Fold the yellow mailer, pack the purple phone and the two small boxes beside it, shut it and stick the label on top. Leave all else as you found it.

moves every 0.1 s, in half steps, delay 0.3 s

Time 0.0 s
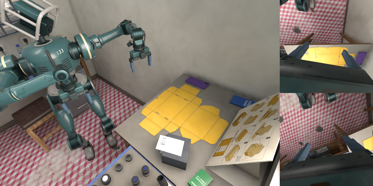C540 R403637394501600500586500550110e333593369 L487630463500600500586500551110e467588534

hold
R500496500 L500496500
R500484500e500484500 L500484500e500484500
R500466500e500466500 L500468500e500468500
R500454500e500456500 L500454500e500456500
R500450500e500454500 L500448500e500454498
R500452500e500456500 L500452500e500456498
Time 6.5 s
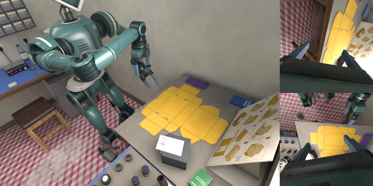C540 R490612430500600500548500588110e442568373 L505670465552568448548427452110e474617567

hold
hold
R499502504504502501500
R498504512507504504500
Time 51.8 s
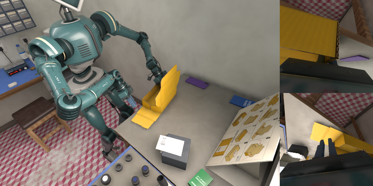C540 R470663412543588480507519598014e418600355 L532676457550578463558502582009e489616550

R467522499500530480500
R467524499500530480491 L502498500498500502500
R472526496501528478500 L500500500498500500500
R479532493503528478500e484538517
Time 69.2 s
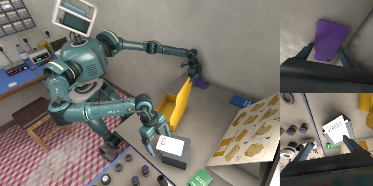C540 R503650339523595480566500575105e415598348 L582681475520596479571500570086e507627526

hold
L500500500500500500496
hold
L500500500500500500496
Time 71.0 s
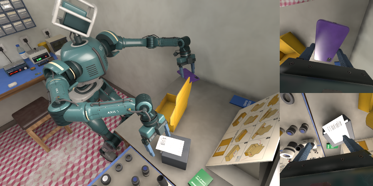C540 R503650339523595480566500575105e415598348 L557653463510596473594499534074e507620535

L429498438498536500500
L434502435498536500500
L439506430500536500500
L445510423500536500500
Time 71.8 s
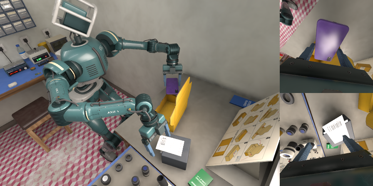C540 R503650339523595480566500575105e415598348 L529653435494596472598500480073e509623516

L491520408498530500500
L501524416498526500500
L503516447500516498500
hold
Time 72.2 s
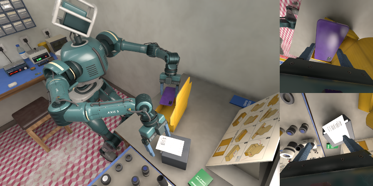C540 R503650339523595480566500575105e415598348 L522657415487596474590501457073e506622497

L502498500
hold
L502504500
L507530497
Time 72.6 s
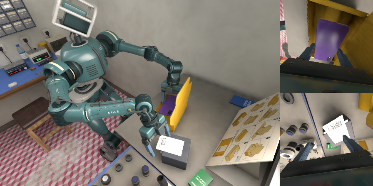C540 R503650339523595480566500575105e415598348 L522659406485596476585500448073e504621489

L509558496
L505572497
L502568498498500500500
L500558500
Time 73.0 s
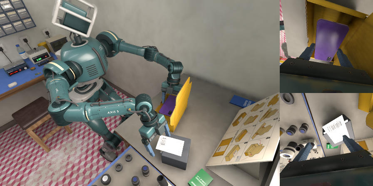C540 R503650339523595480566500575105e415598348 L523664406485596476585500448073e503623488

L500544500500500500510
L500522500500500500508
hold
hold
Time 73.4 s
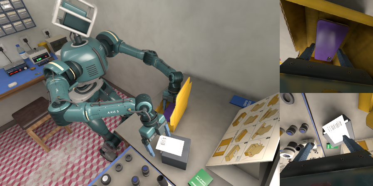C540 R503650339523595480566500575105e415598348 L524678405485596475585500448074e501629487

L500500500
hold
L500496500
L500474500
L500448500e512470502
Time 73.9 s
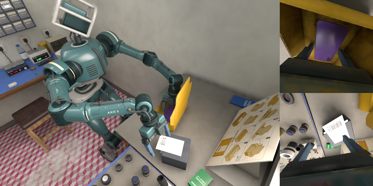C540 R503650339523595480566500575105e415598348 L524680405485596475585500448081e501630487

L500436500
L498436500
L495438503
L488442510500498500500
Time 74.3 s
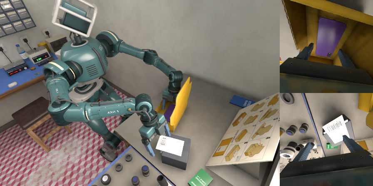C540 R503650339523595480566500575105e415598348 L524671405485596475585500448081e502625488

L468458534500488502500
L451476559500478502504
L456490572498470502500
L475496570498466502500
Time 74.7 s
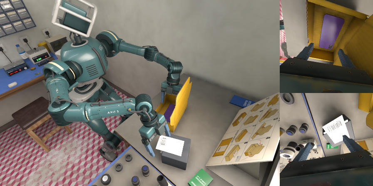C540 R503650339523595480566500575105e415598348 L520658409486596474587500451081e505622493

L497502565499466504500
L515502556497466503504
L530502549498464502500
L540500543498464502500
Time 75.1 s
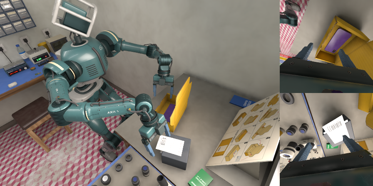C540 R503650339523595480566500575105e415598348 L515657424492595470596500473085e507627511

L547500541498464502500
L553500538498464500503e500492537
L558502535498464500500
L562502534498464500500
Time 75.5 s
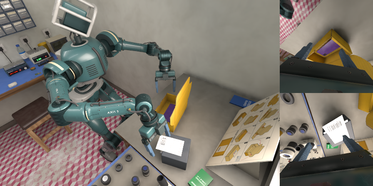C540 R503650339523595480566500575105e415598348 L523657434500594467600500501089e507628522

L563502532498464500500
L565502530498464500500
L568502529498464500500
L570504529498464498504
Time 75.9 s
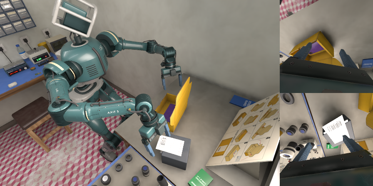C540 R503650339523595480566500575105e415598348 L536657441509594466596500528092e507627528

L568506529498466498500
L568506529497466497500
L568506529497464497500
L565510530498464498500
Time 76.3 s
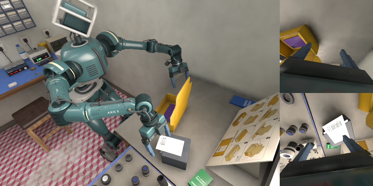C540 R503650339523595480566500575105e415598348 L551658447519593469585500552096e507626529

L561512529498464498500
L557514530498464498500
L548520533498464498500
L538526531498468498500
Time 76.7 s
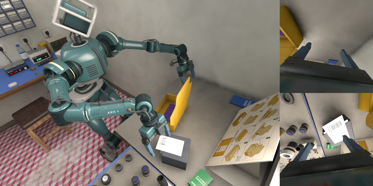C540 R503650339523595480566500575105e415598348 L565660454528592473568501574096e507626529

L522520521500480498500
hold
L500500500
hold
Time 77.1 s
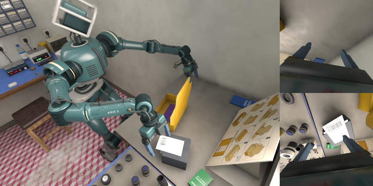C540 R503650339523595480566500575105e415598348 L573665460534592480550500587096e507627528

hold
Le497510495
Le493528486
L500500498e488540479
Le487540475
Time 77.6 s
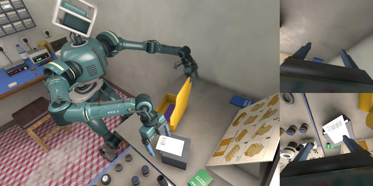C540 R503650339523595480566500575105e415598348 L573665460535592480550500587096e506628528

Le485540472
Le484538470
L502500500500498498500e484536468
Le483534466
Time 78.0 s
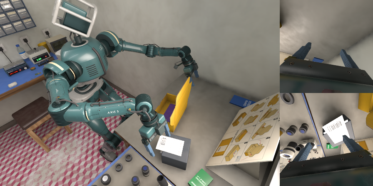C540 R503650339523595480566500575105e415598348 L573665460535592480550500587096e504636523

Le482532461
L500500500e482528459
Le487518473
hold
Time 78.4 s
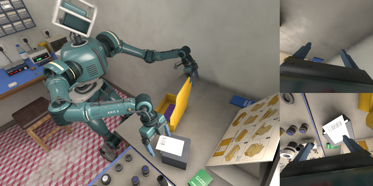C540 R503650339523595480566500575105e415598348 L573665460535591480549500587096e500644515

hold
hold
B502503498
B506509494
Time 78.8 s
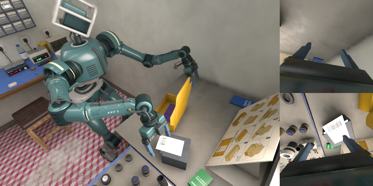C540 R503650339523595480566500575105e415598348 L573665460535591480549500587096e498646511

B511516489
B516522484
B520527481
B523530479
B524532477
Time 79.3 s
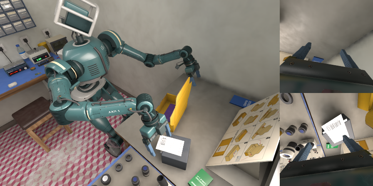C540 R505650339523595479568500574105e418598351 L578665458535591479551500586096e506646512

L500500500 B525533476
B525533477
B523530479
B519526482
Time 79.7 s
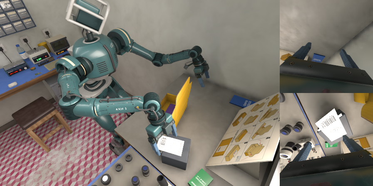C540 R511650339522595478572500569105e426598357 L592665453533591477557500582096e525646511

B515521486
B511515490
B506508494
B505502497
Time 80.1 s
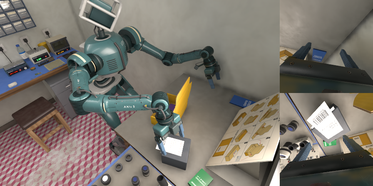C540 R518650338520595477576500565105e432598361 L605665447532592475562500579096e540646509

B514501496
B530503493
B543505489
B549506488
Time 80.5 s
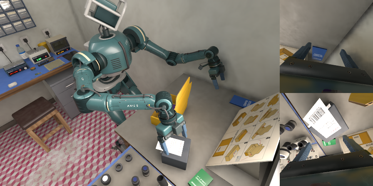C540 R519650337520595476578500563105e435598360 L608664445531591474563500578096e545646507

B546506489
B535505491
B518503495
hold
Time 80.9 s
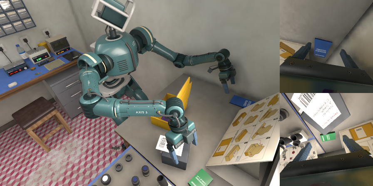C540 R531650324519595476579500561105e447598350 L623665429531591473565500576096e562646493

hold
hold
hold
hold
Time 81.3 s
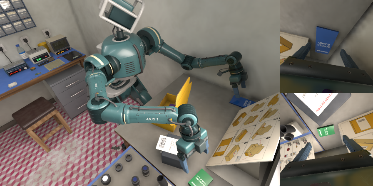C540 R535650320519595476580500560105e450598348 L628665423530591473566500575096e566646490

hold
R506534491
R512568480
R513584476500502500500
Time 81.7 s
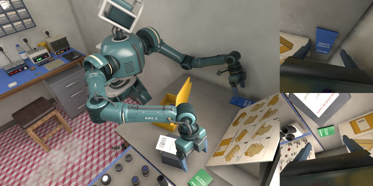C540 R534650320519595475580500560105e450598348 L628665424530591473566500575096e566646490

R513582476
R512572480
R512566482
R509554486498500500500
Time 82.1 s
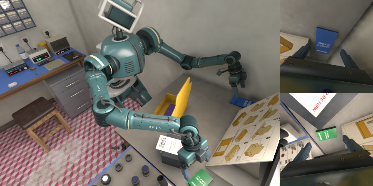C540 R537666316518595476581500559105e455606349 L628665424530591473566500575096e566646490

R506542489e521516508
R504524493
hold
R500500500
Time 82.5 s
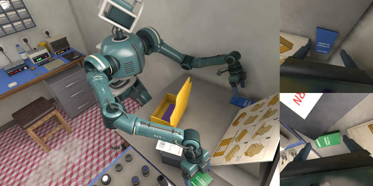C540 R539679312518595475581500559105e460612351 L628665423530591473566500575096e566646490

R500498500500500500497
hold
hold
R500500500500500500497
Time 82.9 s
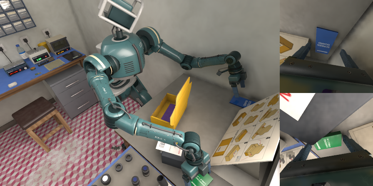C540 R540680312518595475581500559103e460613352 L628665423530591473566500575096e566646490

hold
R500500500500500500497
hold
R500500500500500500497
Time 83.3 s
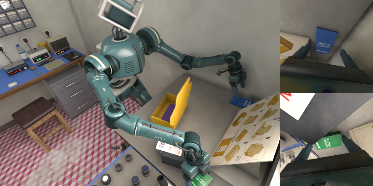C540 R540679312518595475581500559099e460613352 L628665423530591473566500575096e566646490

hold
R500500500500500500497
hold
R500500500500500500497
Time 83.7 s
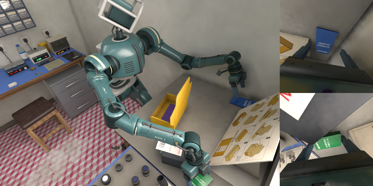C540 R540679312518595475581500559093e460613352 L628665423530591473566500575096e566646490

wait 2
R500494500
R496456501500498500500
R489416502500496500500
R480400506500494500500
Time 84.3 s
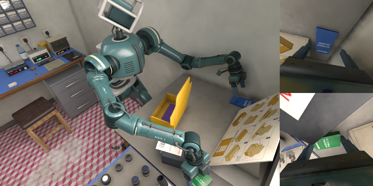C540 R540679312518595475581500559089e460612352 L628665423530591473566500575096e566646490

R469402512500494500500e455450482 Le500500498
R457408520500492500500e443452482
R447416528502492500500e436460484
R439428536502492500500e429468487
